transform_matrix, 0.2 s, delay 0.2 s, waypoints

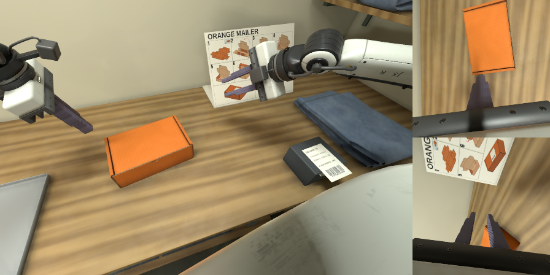R 535 -303 1000, 73 28 -62, -64 -2 -77, 31. L 564 116 976, 14 -20 -97, -99 -3 -14, 0. Base. Head -26 49. Camera 140 -34 1296, 59 -29 -75, -44 -90 0
right matrix: 0.226 -0.643 0.732 0.535 -0.960 -0.018 0.280 -0.303 -0.167 -0.766 -0.621 1.000; gripper: 0.031
left matrix: 0.004 -0.990 0.143 0.564 -0.979 -0.033 -0.200 0.116 0.203 -0.140 -0.969 0.976; gripper: 0.000
base: 0.000 0.000 0.000
head: -0.451 0.851

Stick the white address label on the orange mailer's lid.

right matrix: 0.222 -0.643 0.733 0.535 -0.961 -0.016 0.277 -0.303 -0.166 -0.766 -0.621 1.000
left matrix: 0.004 -0.989 0.146 0.564 -0.980 -0.033 -0.198 0.115 0.201 -0.142 -0.969 0.977; gripper: 0.001
base: -0.019 0.001 -0.076
